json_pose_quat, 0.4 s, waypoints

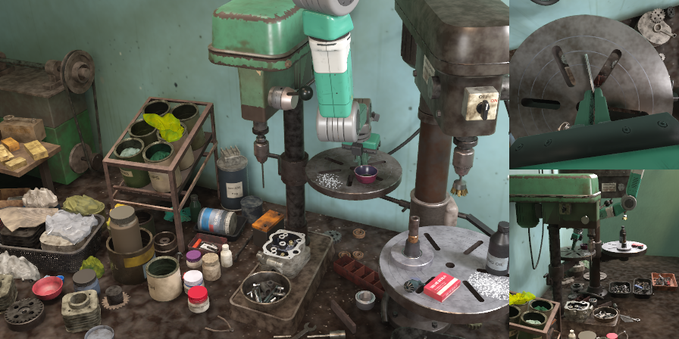R 436 154 464, 28 6 -96, 22 -98 0, 5. Base. Camera -1134 -771 1479, 65 58 -49, 64 -77 -5
{"arm": {"position": [0.436, 0.154, 0.464], "rotation": [0.016, -0.983, -0.110, -0.145], "gripper": 0.005}, "base": [0.000, 0.000, 0.000]}

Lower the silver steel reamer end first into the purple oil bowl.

{"arm": {"position": [0.437, 0.152, 0.469], "rotation": [0.015, -0.983, -0.109, -0.146], "gripper": 0.000}}
